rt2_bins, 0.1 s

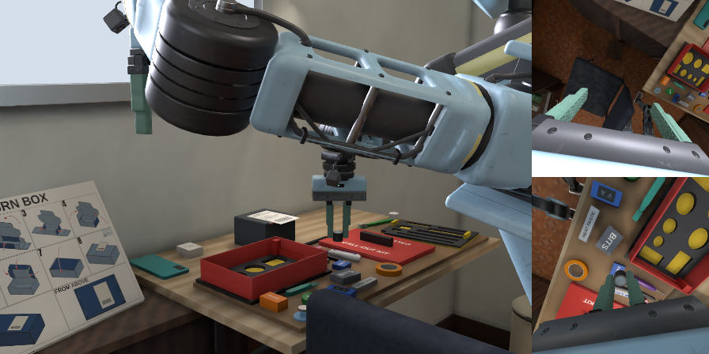R 464 -192 101, 0 0 -100, 87 49 0, 21. L 490 296 376, 1 0 -100, 0 -100 0, 110. Base. Camera 3 867 438, 51 -84 -19, -86 -52 -1

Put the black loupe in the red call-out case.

0 139 140 127 128 127 120 213 128 128 128 128 128 128 0 128 128 128
